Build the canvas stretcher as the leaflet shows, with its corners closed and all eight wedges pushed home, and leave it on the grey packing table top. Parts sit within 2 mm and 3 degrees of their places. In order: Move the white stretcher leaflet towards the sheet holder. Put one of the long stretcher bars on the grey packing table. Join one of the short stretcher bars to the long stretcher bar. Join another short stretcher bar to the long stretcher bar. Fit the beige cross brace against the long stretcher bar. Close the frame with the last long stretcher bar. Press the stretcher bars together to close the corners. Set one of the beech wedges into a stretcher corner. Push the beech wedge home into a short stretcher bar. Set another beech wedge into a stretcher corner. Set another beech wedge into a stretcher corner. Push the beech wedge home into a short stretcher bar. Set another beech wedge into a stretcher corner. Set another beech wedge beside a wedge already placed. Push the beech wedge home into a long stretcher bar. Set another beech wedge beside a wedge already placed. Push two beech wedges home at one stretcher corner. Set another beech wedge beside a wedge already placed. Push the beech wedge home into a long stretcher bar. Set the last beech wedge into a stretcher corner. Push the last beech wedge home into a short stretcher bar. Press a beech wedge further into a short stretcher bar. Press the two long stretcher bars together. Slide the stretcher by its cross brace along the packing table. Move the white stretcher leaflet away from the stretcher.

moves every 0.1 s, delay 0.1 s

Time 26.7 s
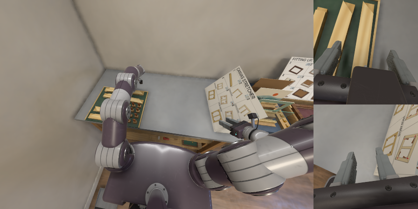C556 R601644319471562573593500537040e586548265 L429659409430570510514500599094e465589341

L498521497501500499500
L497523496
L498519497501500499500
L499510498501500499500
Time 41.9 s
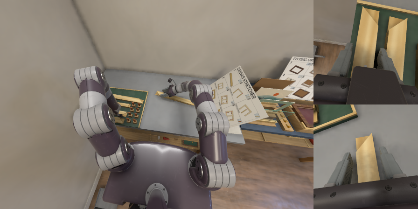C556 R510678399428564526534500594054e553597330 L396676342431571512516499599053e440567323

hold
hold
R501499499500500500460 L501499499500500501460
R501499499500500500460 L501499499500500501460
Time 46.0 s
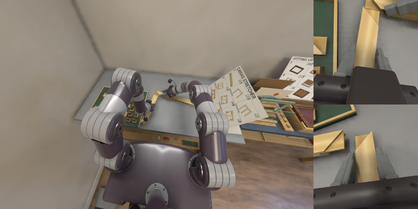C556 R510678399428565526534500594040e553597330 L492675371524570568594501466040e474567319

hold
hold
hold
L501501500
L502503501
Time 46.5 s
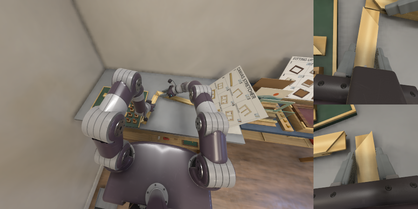C556 R510678399428565526534500594040e553597330 L492676371524570568594500466040e474567320

L502504501
L502504501499501500500
L502503502
L502502502
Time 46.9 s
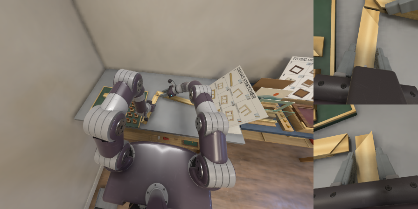C556 R510678399428565526534500594040e553597330 L493678372524570567594500466040e475569321

L502501503
L502500504
L502500504
L502500504
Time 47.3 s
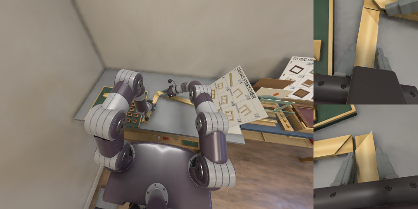C556 R510678399428565526534500594040e553597330 L493678374524570567594500466040e475570322

L502500505
L502500505
L502500505
L502500504
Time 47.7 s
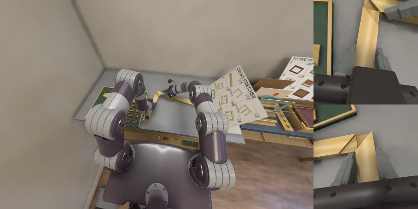C556 R510678399428565526534500594040e553597330 L494678376524570567594500466040e475570323

R499499498500499501500 L502500505
L502500506
R499499497 L503500508
L503500507
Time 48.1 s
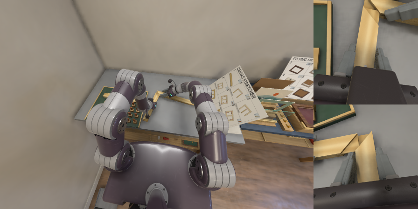C556 R510678399428564526534500594040e553597330 L495678379524571566594500466040e476571323

L502500505
L502499505
L503500507
R499499498500499500500 L503499507
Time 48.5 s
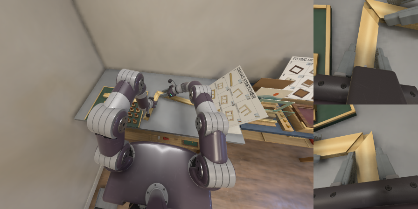C556 R510678399428564526534500594040e553597330 L496678381524571566594500466040e476571324

L502499504
L501499503
hold
hold
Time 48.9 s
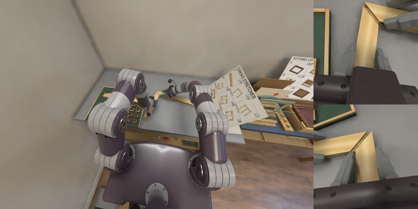C556 R510678399428564526534500594040e553597330 L496678382524571566594500466040e476571324

hold
L501499501
L501499502
L502499503
L502499505
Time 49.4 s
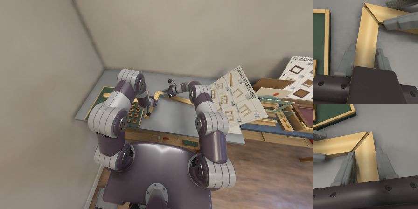C556 R510678399428564526534500594040e553597330 L497678383524571566594500466040e476571324

L502499505
L502499506501501500500
L502499505
L501499504
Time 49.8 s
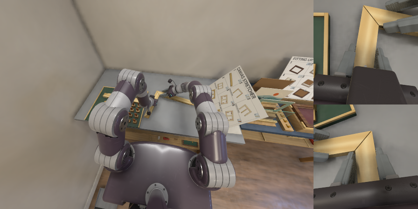C556 R510678399428564526534500594040e553597330 L497678385525571566594500465040e476572325

L501499502
hold
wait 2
L500499502501501499500
hold
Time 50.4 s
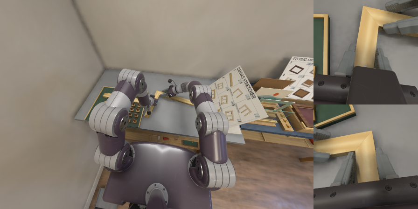C556 R510678399428564527535500594040e553597330 L497678385525571566593500464040e476572325

L500499501501501500500
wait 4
L500499501501501500500
hold
hold
L500500501501501500516
hold
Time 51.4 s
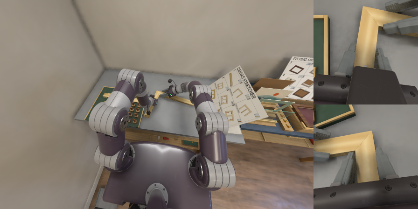C556 R510678399428564527535500594040e553597330 L497678385526571566593500464040e475572325

hold
L500499499
L500496498
L500493498
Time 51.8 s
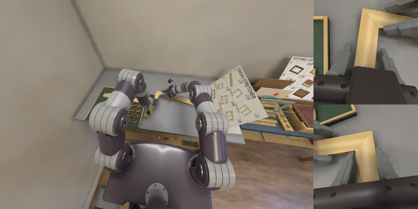C556 R510678399428564526534500594040e553597330 L497678386526570566593500463056e475572325

R500499498500500500510 L500489499
L500484499
R506499497 L500479499
R516499493 L500474499
